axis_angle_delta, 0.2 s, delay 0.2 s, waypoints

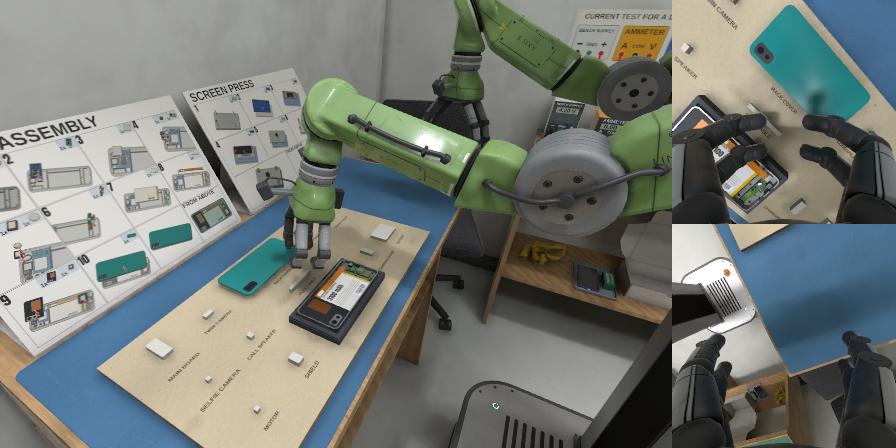R 418 -199 982, 0 2 -100, 93 -37 0, 126, tips 18 -74 147, 18 74 147, -18 74 147, -18 -74 147. L 559 218 867, 16 16 -97, 70 -72 -1, 35, tips 18 25 131, 18 -26 130, -18 -25 130, -18 25 131. Base. Camera 265 616 1239, 42 -74 -53, -87 -49 0

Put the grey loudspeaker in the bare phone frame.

right position: 0.0 0.0 0.0
left position: 3.0 -3.7 0.0; rotation: 0.00 -0.04 1.00 20.7; gripper: 3.4; index: 0.0 0.0 0.0; middle: 0.0 0.0 0.0; ring: 0.0 0.0 0.0
base: 0.0 0.0 0.0
